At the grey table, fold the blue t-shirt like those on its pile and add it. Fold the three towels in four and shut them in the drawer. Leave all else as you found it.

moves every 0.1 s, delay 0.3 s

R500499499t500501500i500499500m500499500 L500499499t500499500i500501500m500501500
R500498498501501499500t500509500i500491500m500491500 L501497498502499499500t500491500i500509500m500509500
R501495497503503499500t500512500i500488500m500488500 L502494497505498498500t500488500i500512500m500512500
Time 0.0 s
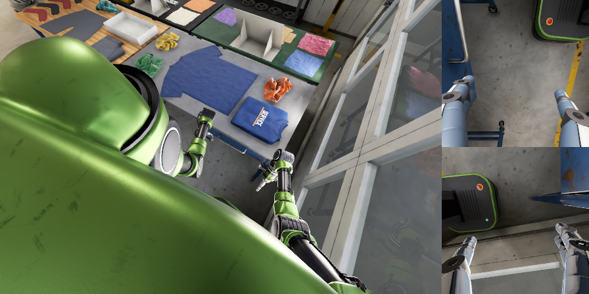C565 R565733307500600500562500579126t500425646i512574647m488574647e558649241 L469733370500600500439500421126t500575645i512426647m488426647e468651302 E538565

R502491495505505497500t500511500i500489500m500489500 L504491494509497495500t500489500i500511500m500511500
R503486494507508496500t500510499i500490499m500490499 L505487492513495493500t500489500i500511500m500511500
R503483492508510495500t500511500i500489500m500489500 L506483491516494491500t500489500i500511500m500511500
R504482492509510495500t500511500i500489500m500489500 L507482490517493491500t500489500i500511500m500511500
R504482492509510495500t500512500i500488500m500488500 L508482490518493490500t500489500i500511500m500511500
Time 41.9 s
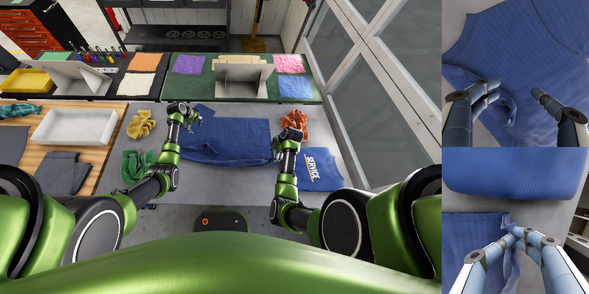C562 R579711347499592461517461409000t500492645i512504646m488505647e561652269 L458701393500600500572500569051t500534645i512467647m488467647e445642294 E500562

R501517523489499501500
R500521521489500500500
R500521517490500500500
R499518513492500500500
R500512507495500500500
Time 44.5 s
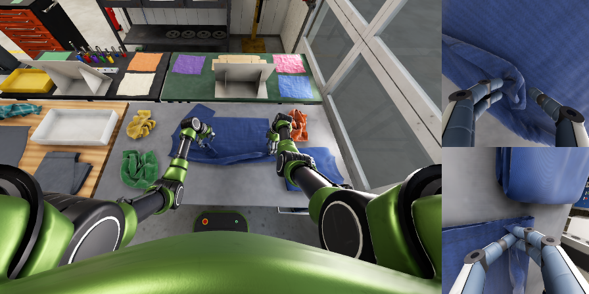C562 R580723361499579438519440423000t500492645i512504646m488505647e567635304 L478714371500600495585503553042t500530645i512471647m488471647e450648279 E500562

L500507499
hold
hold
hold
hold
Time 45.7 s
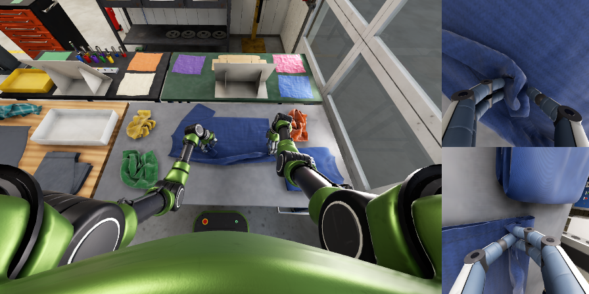C562 R579723361499579438519439423000t500492645i512504646m488505647e567635304 L480722369500600495586503551033t500526645i512476647m488475647e450648279 E500562

Lt500496500i500505500m500505500
Lt500496500i500505500m500505500
Lt500496500i500505500m500505500
Lt500496500i500505500m500505500
Lt500496500i500505500m500505500
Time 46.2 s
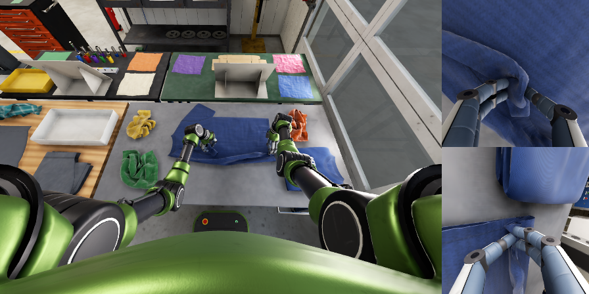C562 R579723361499579438519440423000t500492645i512504646m488505647e567635304 L480722369500600495586503551021t500520645i512482647m488482647e450648279 E500562

Lt500496500i500505500m500506500
Lt500496500i500505500m500506500
Lt500496500i500505500m500506500
Lt500495500i500506500m500506500
Lt500495500i500506499m500506499
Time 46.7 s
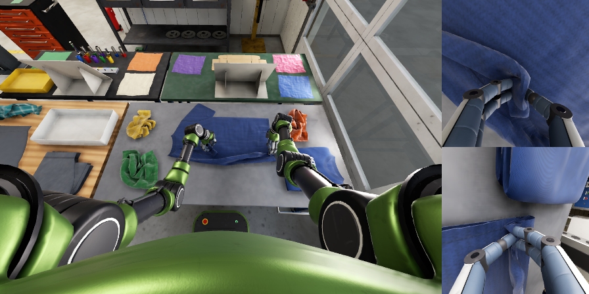C562 R579723361499579438519440423000t500492645i512504646m488505647e567635304 L480722369500600495586503551008t500514645i512489647m488489647e450648279 E500562

Lt500495500i500506499m500506499
Lt500495500i500506500m500507500
Lt500499499i500506499m500506499
Lt500497499i500503499m500503499
Lt500486494i500510495m500511495
Lt500476489i500517492m500517491
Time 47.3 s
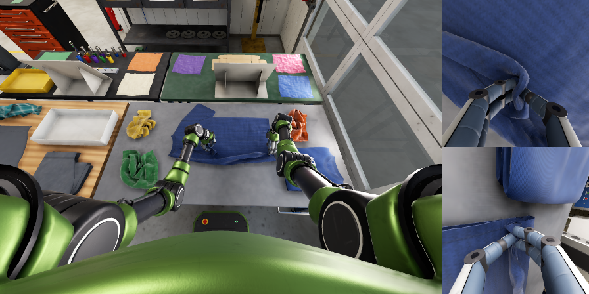C562 R579723361499579438519440423000t500492645i512504646m488505647e567635304 L480722369500600495586503551000t500511647i512493648m488494648e450648279 E500562

Lt500471483i500522488m500523487
Lt500472484
hold
Lm500522488
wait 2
R500497498 L497495500
R500495496501500500500 L494491500499499500500
R500492494502500500500 L490485500499498500500
R499490491503500500500 L487481499499498500500
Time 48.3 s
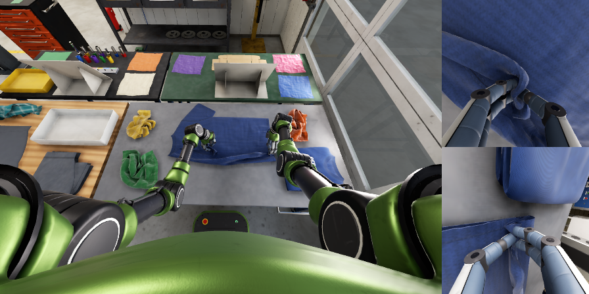C562 R579723361499579438520440423000t500492645i512504646m488505647e567635304 L480721369500600495586503551000t500509646i512495647m488495648e450648279 E500562

R499488490504500500500 L485478499499498500500
R499487489504500500500 L485477499498497500500
R500487490504500500500 L485477500498497500500
R500488490504500500500 L484478500498497500500
R500489490504500500500 L482479499498498500500
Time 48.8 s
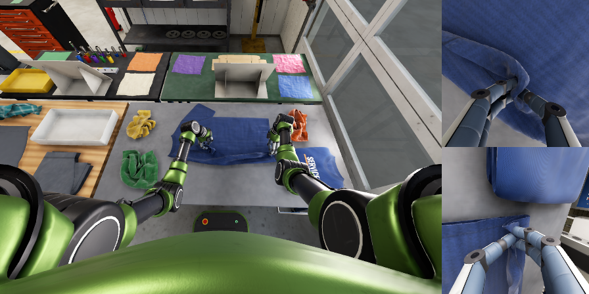C562 R579719359499581442519443420000t500492645i512504646m488505647e566641295 L475714369500600493584504554000t500509646i512495647m488495648e449649278 E500562

R500489489504500500500 L482480498497498500500
R500490488504500500500 L481480496496497501500
R500490488504500500500 L480481496495497501500
R500491487504500500500 L479481496495497501500
R500491488504500500500 L480482496496498500500
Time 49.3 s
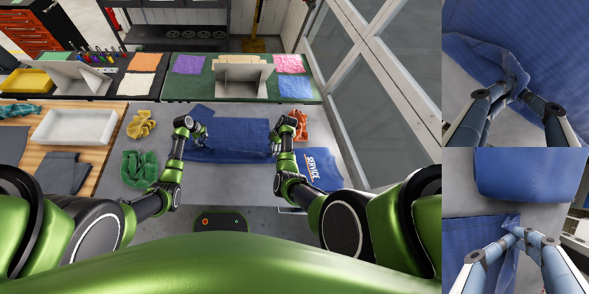C562 R580715355499585447519448417000t500492645i512504646m488505647e564646286 L468705369500599489582506557000t500509646i512495647m488495648e447649278 E500562

R500492489504500500500 L483484496496498500500
R500493491 L487488497
L492493498498499501500
hold
L498498499
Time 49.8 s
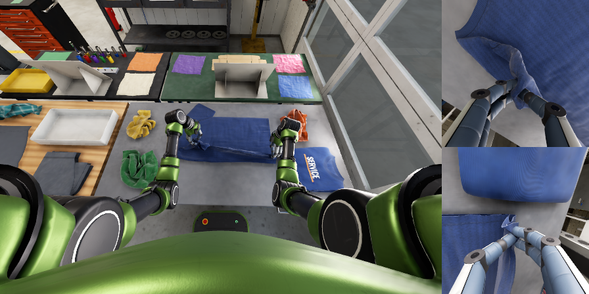C562 R580711351499588452520453414000t500492645i512504646m488505647e563649278 L460698367500599483580510559000t500509646i512495647m488495648e445648280 E500562

L499499499
hold
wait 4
R500501501 L500502503
R500503504499500500500 L501505507499499500500
R500505507497500500500 L501509513498499500500
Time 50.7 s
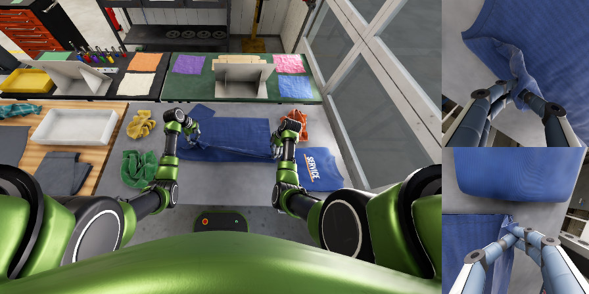C562 R580711350499588452520453414000t500492645i512504646m488505647e563649278 L459698367500598482580511559000t500509646i512495647m488495648e445648280 E500562

R500506511496500500500 L502512518497498500500
R500508512495500499500 L502514522497498501500
R501508513495500499500 L502515522497498501500
R500509511496500500500 L502516521497498501500
R500509510496500500500 L502518519497499500500
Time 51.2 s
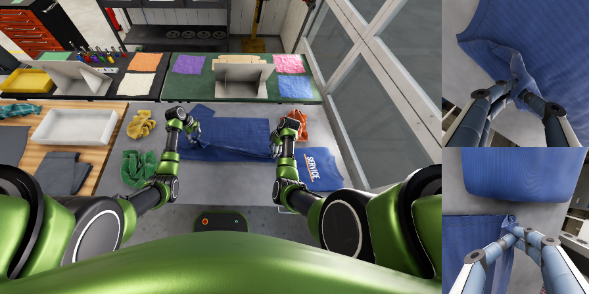C562 R580713354499586448519450416000t500492645i512504646m488505647e564647284 L460702373500598479579513560000t500509646i512495647m488495648e445645287 E500562

R500511509496500500500 L503520516498499500500
R500512508496500500500 L503522513498500500500
R499513507496500500500 L503523512
R499513506496500500500 L502523512498500500500
R499510505497500500500 L502520510
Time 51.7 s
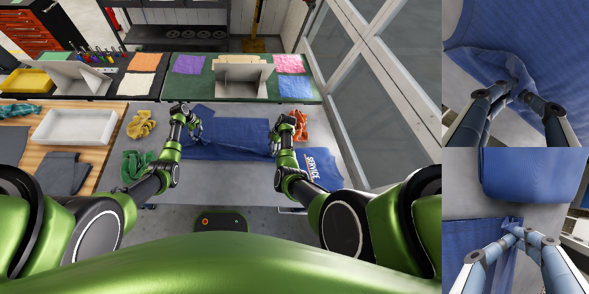C562 R580718358499582443519444420000t500492645i512504646m488505647e565642294 L461710381500597474578516561000t500509646i512495647m488495648e446639299 E500562

R500507503498500500500 L501515507
R500504501
L500503500
hold
hold
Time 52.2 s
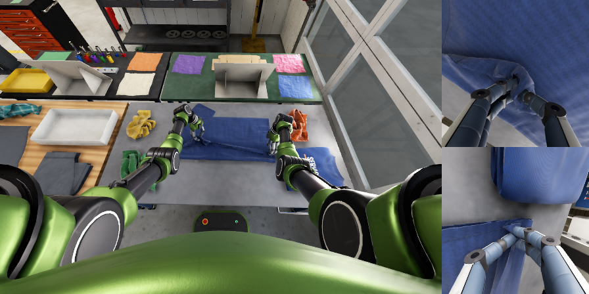C562 R580722360499579439519440422000t500492645i512504646m488505647e567637301 L462718385500596472578518560000t500509646i512495647m488495648e446632308 E500562

hold
hold
R500497497 L499495496
R499495494501500500500 L498489491501500500500
R499491490502500500500 L497483484502500500500
R499488486503500500500 L496478479504499500500
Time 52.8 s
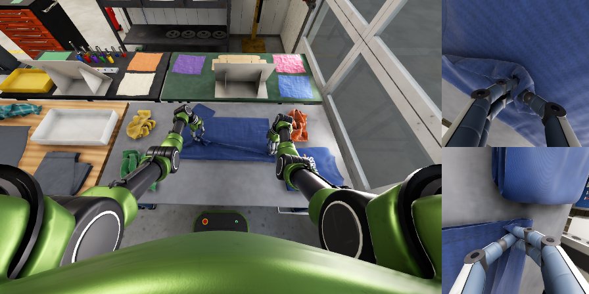C562 R580723360499579439519440422000t500492645i512504646m488505647e567637301 L462719385500596473578517560000t500509646i512495647m488495648e446632308 E500562

R499486485504500500500 L496475476504499500500
R499486484504500500500 L496474475504500500500
R499487484503500500500 L497475474503500500500
R499489484503500500500 L497478473503500500500
R499491483503500500500 L497483470
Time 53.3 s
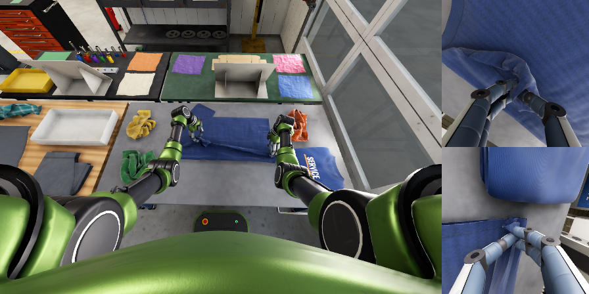C562 R580719356499582442519443420000t500492645i512504646m488505647e565643291 L461711378500597477577515562000t500509646i512495647m488495648e446642293 E500562

R499493482504500500500 L498486468502500500500
R500494480504500500500 L498488466
R500495481503500499500 L498490468502500500500
R500498488 L498497479500500500500
R499501498499500500500 L499505494498500500500
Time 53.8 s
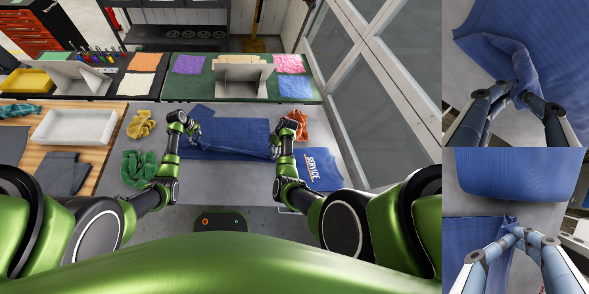C562 R579715350499585447519448417000t500492645i512504646m488505647e563648280 L460703367500598481578512562000t500509646i512495647m488495648e445649278 E500562

R499505507496500500500 L501512510496500500500
R500507514494500500500 L502517520495500500500
R500509516494500500500 L502521523495500500500
R500511515495500500500 L502524522496500500500
R499513512495500500500 L502525519497500501500
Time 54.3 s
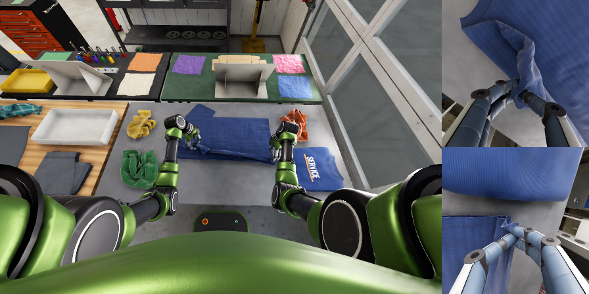C562 R579715348499584446519447417000t500492645i512504646m488505647e563648282 L460704363500598479578513562000t500509646i512495647m488495648e445649279 E500562

R499514511496500500500 L502526517498500501500
R499512509497500500500 L501522515498500500500
R500509507498500500500 L501518512
R500505504 L500510507
hold
